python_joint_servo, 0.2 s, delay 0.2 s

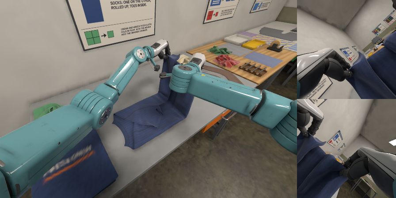R joints 86 8 -86 79 0 -94 90, 671 -64 1107, 62 -26 -74, 68 -28 67, 3, tips 16 34 125, 22 52 126, 4 52 128. L joints 69 1 -18 42 56 -25 -38, 797 84 1108, 65 -33 -68, -61 31 -73, 1, tips 14 -34 125, 22 -51 126, 3 -51 127. Torso joints 335. Base. Head 14 43. Camera 139 20 1397, 71 18 -68, 25 -97 0
right.servo_j([1.498, 0.133, -1.499, 1.380, 0.007, -1.634, 1.569])
right.gripper.move(0.003)
right.move_thumb(0.016, 0.034, 0.125)
right.move_index(0.022, 0.052, 0.126)
right.move_middle(0.004, 0.052, 0.128)
left.servo_j([1.212, 0.026, -0.314, 0.738, 0.985, -0.439, -0.663])
left.gripper.move(0.001)
left.move_thumb(0.014, -0.034, 0.125)
left.move_index(0.022, -0.051, 0.126)
left.move_middle(0.003, -0.051, 0.127)
torso.move(0.335)
base.move(0.000, 0.000, 0.000)
head.move(0.249, 0.752)

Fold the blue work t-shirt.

right.servo_j([1.449, 0.098, -1.502, 1.395, -0.001, -1.681, 1.590])
right.gripper.move(0.000)
right.move_thumb(0.021, 0.074, 0.104)
right.move_index(0.018, 0.022, 0.110)
right.move_middle(0.005, 0.035, 0.117)
left.servo_j([1.116, 0.082, -0.317, 0.868, 0.976, -0.499, -0.633])
left.gripper.move(0.000)
left.move_thumb(0.021, -0.076, 0.103)
left.move_index(0.017, -0.023, 0.110)
left.move_middle(0.006, -0.034, 0.117)
